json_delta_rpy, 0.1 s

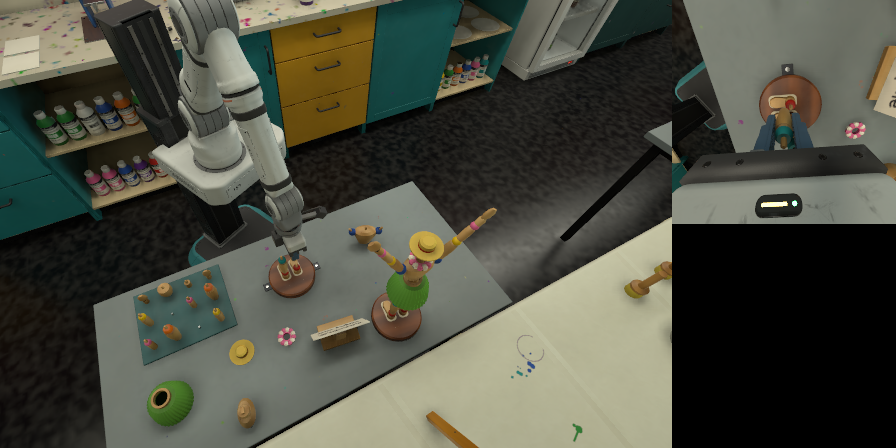R 459 -102 838, -1 0 -100, 90 -43 -1, 22. Base. Camera 843 -414 1662, -35 46 -82, 79 61 1

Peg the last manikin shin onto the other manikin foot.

{"arm": {"position": {"x": 3.2, "y": -1.5, "z": -2.5}, "grip": 0.00}}
